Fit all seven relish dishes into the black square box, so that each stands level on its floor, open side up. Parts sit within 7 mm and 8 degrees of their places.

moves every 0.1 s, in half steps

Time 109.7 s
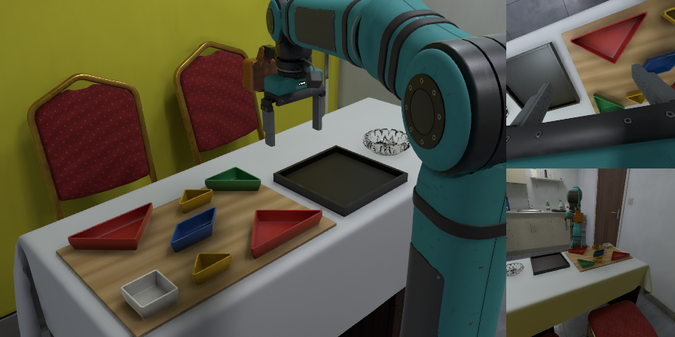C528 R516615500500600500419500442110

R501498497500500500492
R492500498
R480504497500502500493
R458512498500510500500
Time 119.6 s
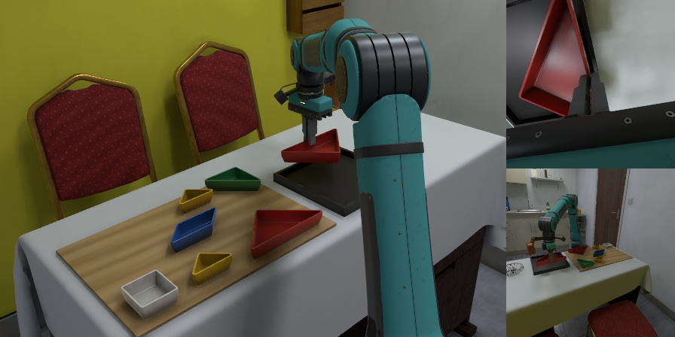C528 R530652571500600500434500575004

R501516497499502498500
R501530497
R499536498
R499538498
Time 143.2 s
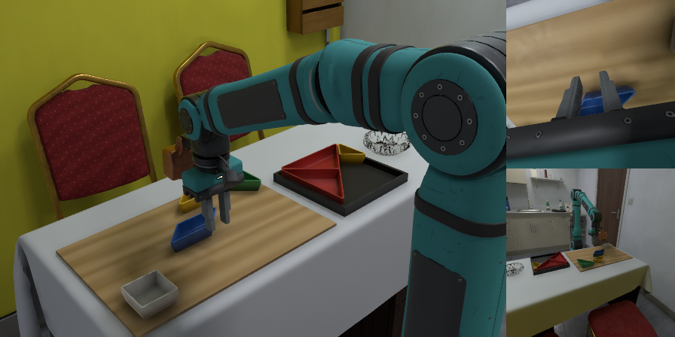C528 R475650473501600501424501435026

R418500397
R419504396
R421508399
R428510407
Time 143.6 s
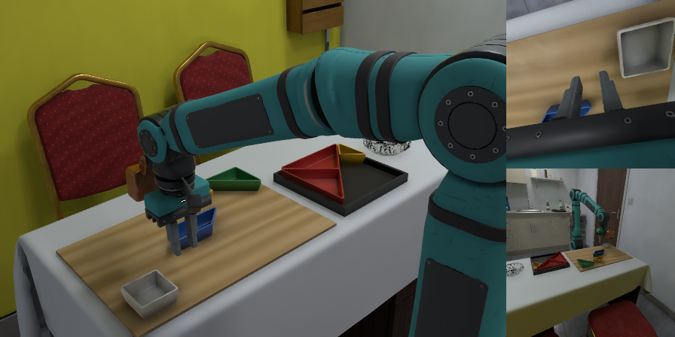C528 R461651455501600501424501435026

R444510428
R461508448
R479504473
R492500489
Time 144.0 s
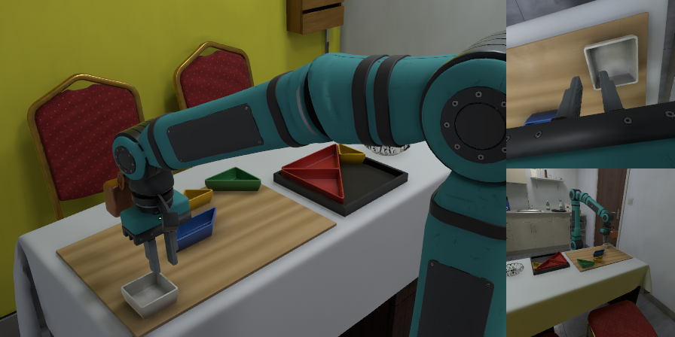C528 R454653446501600501424501435026

hold
hold
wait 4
R503498501
hold
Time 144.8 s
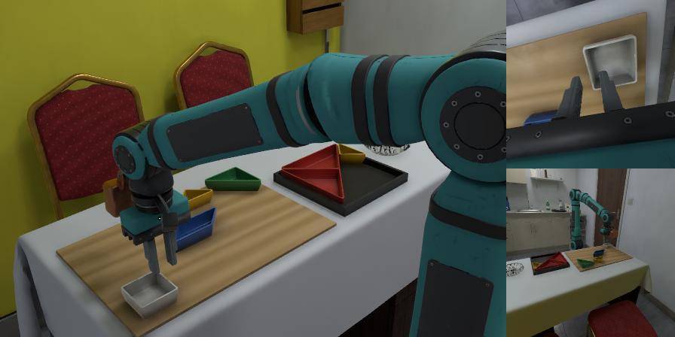C528 R454653447500600500424500435026

hold
hold
R502510499
R502522499
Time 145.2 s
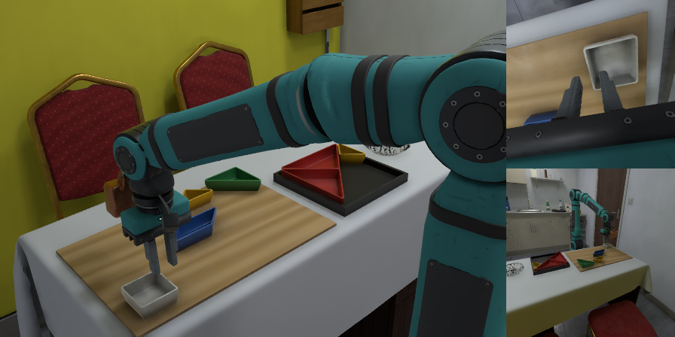C528 R454654447500600500424500435026

R502536499
R502542499
R502538499
R502530499
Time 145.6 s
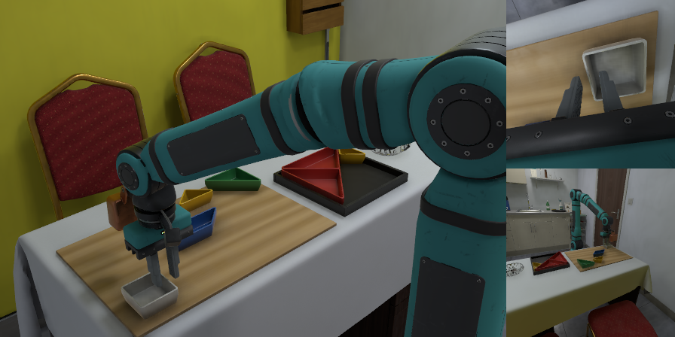C528 R454661447500600500424500435026

R502516499
hold
hold
hold
R502496499500500500474
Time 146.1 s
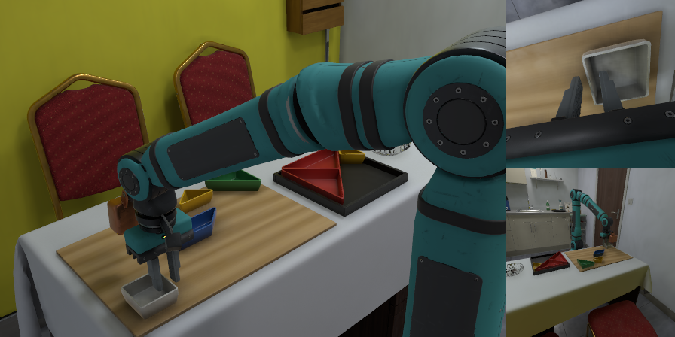C528 R454663447500600500424500435026

hold
R502498499
hold
hold
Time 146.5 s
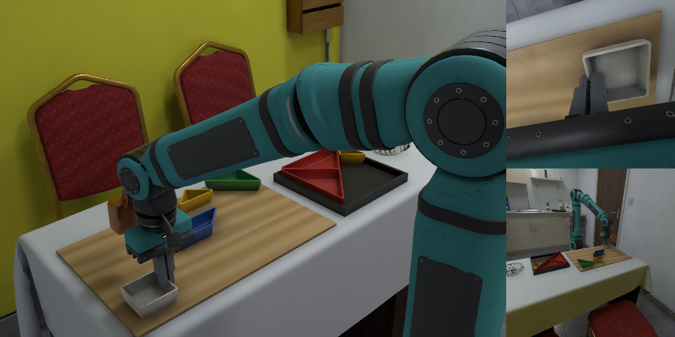C528 R454663447500600500424500435003

hold
R502486499
R503468501
R504436503
R513414511
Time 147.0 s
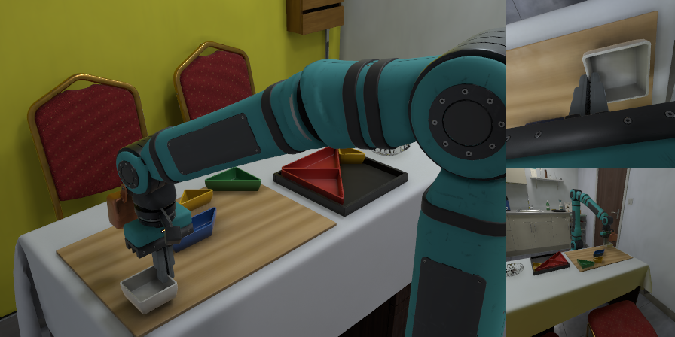C528 R454658447501600500424500435003

R538418537500504500500
R566438564500510500500
R586466585500516500500
R596484594500518500500
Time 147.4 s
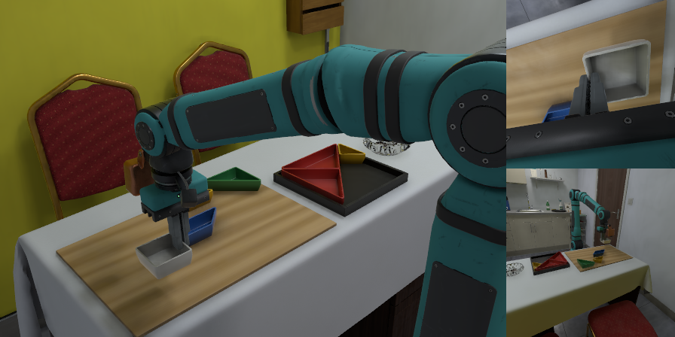C528 R464647456500600500421500439003

R598496595500520500500
R599498597502520499500
R599500597502520499500
R597498598501520497500
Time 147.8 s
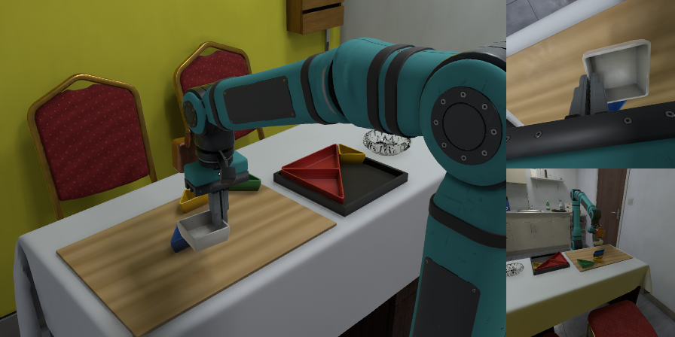C528 R481646473499600499414499448003

R597500598501520497500
R597498598501520497500
R599500597502522499500
R599498597502522499500
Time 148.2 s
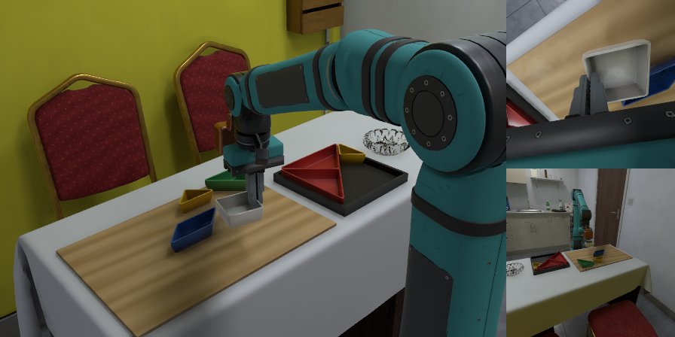C528 R498646490500600499408499460003

R599498597502520499500
R599500597501520497500
R597498598501520497500
R597500598502522499500
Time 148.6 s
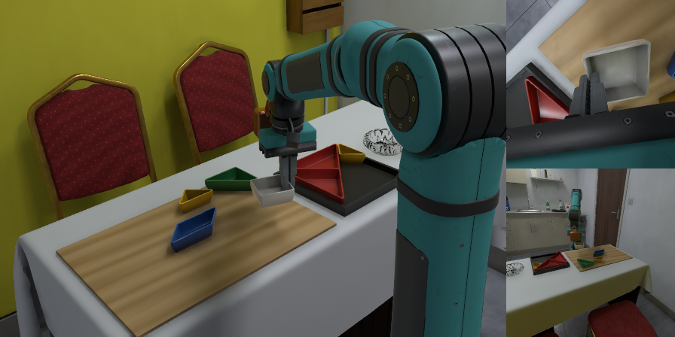C528 R515646507500600499404499472003

R597498598502522499500
R597498598502520499500
R597498598501520497500
R599500597501520497500
